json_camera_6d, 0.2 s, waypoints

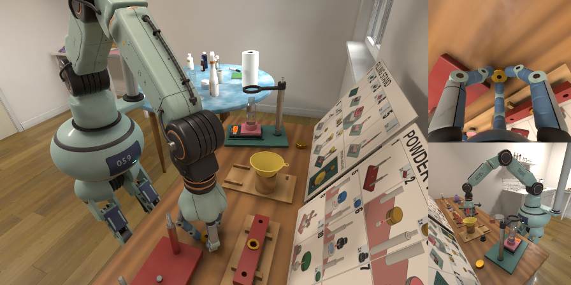R -16 204 519, 6 85 52, 99 2 -15, 22, tips 0 -20 145, 16 9 145, -16 9 145. Base. Camera 463, -6 -85 -53
{"arm": {"position": [-0.016, 0.204, 0.519], "rotation": [0.138, -0.525, 0.840, 0.989, 0.022, -0.149], "gripper": 0.022, "thumb": [0.000, -0.020, 0.145], "index": [0.016, 0.009, 0.145], "middle": [-0.016, 0.009, 0.145]}, "base": [0.000, 0.000, 0.000]}

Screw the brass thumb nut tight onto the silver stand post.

{"arm": {"position": [-0.017, 0.187, 0.508], "rotation": [0.148, -0.527, 0.837, 0.987, 0.030, -0.156], "gripper": 0.007, "thumb": [0.000, -0.003, 0.136], "index": [-0.005, -0.003, 0.131], "middle": [0.006, -0.003, 0.131]}, "base": [0.000, 0.000, 0.000]}
